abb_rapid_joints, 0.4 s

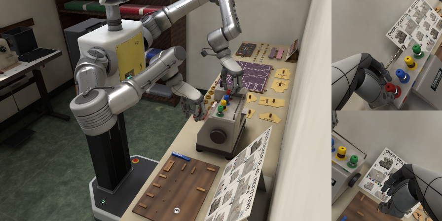R joints 73 70 -53 132 -114 89 -104, 495 -182 291, 0 0 -100, 100 1 0, 24, tips 15 31 134, 26 71 136, 6 71 135, -11 43 71. L joints 111 62 -107 114 -103 41 -120, 566 99 273, -1 -1 -100, -90 44 1, 25, tips 15 -30 134, 26 -71 135, 6 -71 135, -11 -43 69. Torso joints 710. Base. Camera 804 -996 894, -38 74 -55, 90 44 -4
T_ROB_R: MoveAbsJ [73.1,70.1,-52.8,131.7,-114.2,88.8,-104.1], vmax, fine, tool0;
T_ROB_R: g_MoveTo 24.2;
T_ROB_R: Set_thumb [15.3,30.7,134.1];
T_ROB_R: Set_index [26.0,70.9,135.5];
T_ROB_R: Set_middle [6.3,71.3,135.2];
T_ROB_R: Set_ring [-10.6,43.5,71.5];
T_ROB_L: MoveAbsJ [111.3,61.6,-107.0,114.0,-103.5,41.4,-120.4], vmax, fine, tool0;
T_ROB_L: g_MoveTo 25.1;
T_ROB_L: Set_thumb [15.2,-29.8,133.6];
T_ROB_L: Set_index [25.9,-71.1,134.8];
T_ROB_L: Set_middle [6.2,-71.1,134.8];
T_ROB_L: Set_ring [-10.6,-43.3,68.8];
Set_torso [709.8];
Set_base [0.0,0.0,0.0];

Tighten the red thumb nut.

T_ROB_R: MoveAbsJ [73.0,70.0,-52.8,131.7,-114.4,88.7,-104.1], vmax, fine, tool0;
T_ROB_R: g_MoveTo 23.9;
T_ROB_R: Set_thumb [14.8,30.3,133.8];
T_ROB_R: Set_index [25.9,71.3,135.4];
T_ROB_R: Set_middle [6.3,71.2,135.2];
T_ROB_R: Set_ring [-10.6,43.2,70.8];
T_ROB_L: MoveAbsJ [115.5,48.4,-105.2,111.8,-104.4,73.7,-68.7], vmax, fine, tool0;
T_ROB_L: Set_thumb [15.7,-29.6,133.7];
T_ROB_L: Set_index [25.9,-70.3,134.8];
T_ROB_L: Set_middle [6.2,-70.7,134.8];
T_ROB_L: Set_ring [-10.6,-43.6,70.2];
Set_base [0.0,-0.1,0.0];
